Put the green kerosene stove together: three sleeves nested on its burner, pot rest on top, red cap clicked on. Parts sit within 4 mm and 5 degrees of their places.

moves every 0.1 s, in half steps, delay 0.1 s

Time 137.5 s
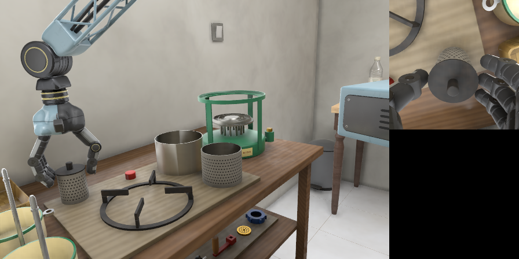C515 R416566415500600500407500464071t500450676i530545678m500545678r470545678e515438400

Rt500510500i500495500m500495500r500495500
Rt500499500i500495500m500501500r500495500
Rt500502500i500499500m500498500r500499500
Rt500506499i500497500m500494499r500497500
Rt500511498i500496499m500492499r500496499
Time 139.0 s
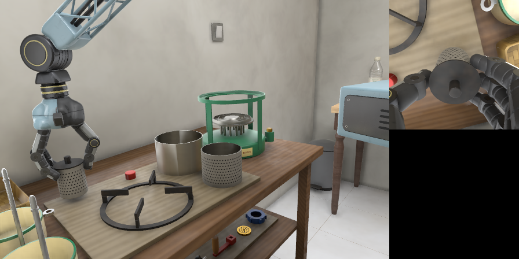C515 R416561415500600500407500464062t500457676i530531678m500542678r470531677e516436400

R556414545
R569424552
R575434556
R579438561
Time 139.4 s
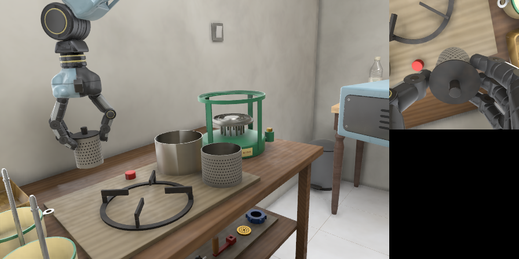C515 R428544425499600500407499464062t500457676i530531678m500542678r470531677e526421404

R582444564
R584448565
R586452566
R586454569
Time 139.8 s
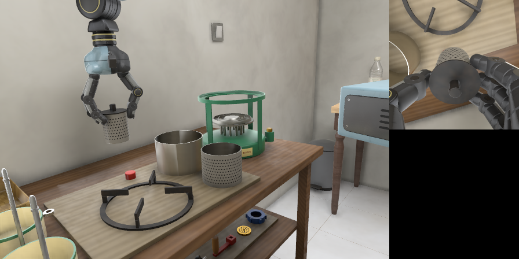C515 R445533438499600500407499464062t500457676i530531678m500542678r470531677e540407409

R587458567
R587460567
R587462567
R589462568
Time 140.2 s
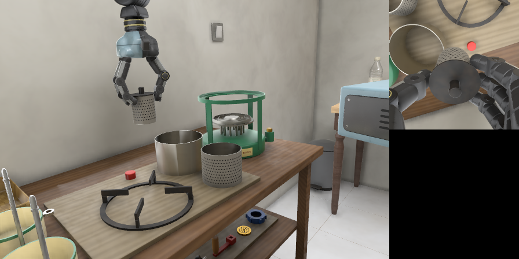C515 R463524452499600500407499464062t500457676i530531678m500542678r470531677e554397413

R589464568
R589466568
R588468570
R588470570
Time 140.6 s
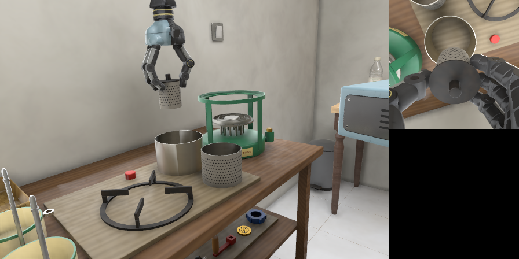C515 R481517466499600500407499464062t500457676i530531678m500542678r470531677e567391415

R589472568
R589472568
R590474569e543484506
R590480569
